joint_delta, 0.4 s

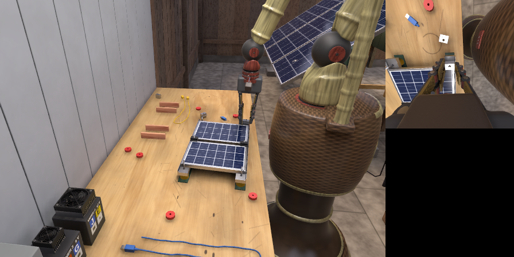R joints -16 -22 58 122 1 22 96, 297 79 78, 0 1 -100, -99 -16 0, 26. Torso joints 186. Base. Camera 136 1117 584, 32 -82 -47, -93 -36 -1

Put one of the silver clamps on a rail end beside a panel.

R499504504498499495502514 B500500500
